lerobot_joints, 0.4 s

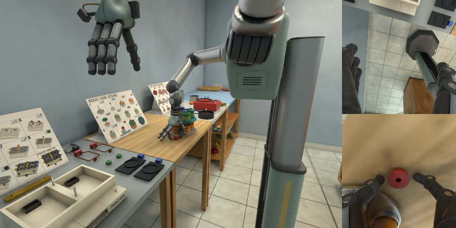R joints 87 38 -124 111 -56 -14 118, 421 -200 17, 0 1 -100, 76 65 1, 48, tips 0 -34 145, 23 102 129, 0 32 146, -23 103 129. L joints 8 137 6 119 -75 47 -145, 367 424 460, 0 0 -100, 0 -100 0, 126, tips 0 76 145, 23 -74 147, 0 -74 147, -23 -74 147. Torso joints 860. Base. Camera 116 821 466, 30 -92 -27, -95 -30 -2
{"right_j1.pos": 87.3, "right_j2.pos": 38.4, "right_j3.pos": -124.2, "right_j4.pos": 110.9, "right_j5.pos": -56.0, "right_j6.pos": -14.2, "right_j7.pos": 118.4, "right_grip.pos": 38, "right_thumb_x.pos": 0.0, "right_thumb_y.pos": -33.7, "right_thumb_z.pos": 144.5, "right_index_x.pos": 23.0, "right_index_y.pos": 102.2, "right_index_z.pos": 129.5, "right_middle_x.pos": 0.0, "right_middle_y.pos": 31.6, "right_middle_z.pos": 146.3, "right_ring_x.pos": -23.0, "right_ring_y.pos": 102.6, "right_ring_z.pos": 129.1, "left_j1.pos": 7.7, "left_j2.pos": 136.8, "left_j3.pos": 6.1, "left_j4.pos": 119.0, "left_j5.pos": -75.5, "left_j6.pos": 47.0, "left_j7.pos": -145.3, "left_grip.pos": 100, "left_thumb_x.pos": 0.0, "left_thumb_y.pos": 75.7, "left_thumb_z.pos": 144.9, "left_index_x.pos": 23.0, "left_index_y.pos": -74.1, "left_index_z.pos": 146.5, "left_middle_x.pos": 0.0, "left_middle_y.pos": -74.1, "left_middle_z.pos": 146.5, "left_ring_x.pos": -23.0, "left_ring_y.pos": -74.1, "left_ring_z.pos": 146.5, "t1.pos": 860.1, "forward.pos": 0.0, "left.pos": 0.0, "turn_left.pos": 0.0}

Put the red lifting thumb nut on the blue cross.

{"right_j1.pos": 87.2, "right_j2.pos": 38.5, "right_j3.pos": -124.3, "right_j4.pos": 110.9, "right_j5.pos": -55.7, "right_j6.pos": -14.4, "right_j7.pos": 118.2, "right_grip.pos": 20, "right_thumb_x.pos": 0.0, "right_thumb_y.pos": -28.7, "right_thumb_z.pos": 144.6, "right_index_x.pos": 23.0, "right_index_y.pos": 101.4, "right_index_z.pos": 129.9, "right_middle_x.pos": 0.0, "right_middle_y.pos": 24.6, "right_middle_z.pos": 146.3, "right_ring_x.pos": -23.0, "right_ring_y.pos": 103.1, "right_ring_z.pos": 129.4, "left_j1.pos": 7.6, "left_j2.pos": 136.8, "left_j3.pos": 6.2, "left_j4.pos": 118.9, "left_j5.pos": -75.5, "left_j6.pos": 47.1, "left_j7.pos": -145.3, "left_grip.pos": 100, "left_thumb_x.pos": 0.0, "left_thumb_y.pos": 75.7, "left_thumb_z.pos": 144.9, "left_index_x.pos": 23.0, "left_index_y.pos": -74.1, "left_index_z.pos": 146.5, "left_middle_x.pos": 0.0, "left_middle_y.pos": -74.1, "left_middle_z.pos": 146.5, "left_ring_x.pos": -23.0, "left_ring_y.pos": -74.1, "left_ring_z.pos": 146.5, "t1.pos": 859.9, "forward.pos": -0.1, "left.pos": -0.1, "turn_left.pos": 0.0}
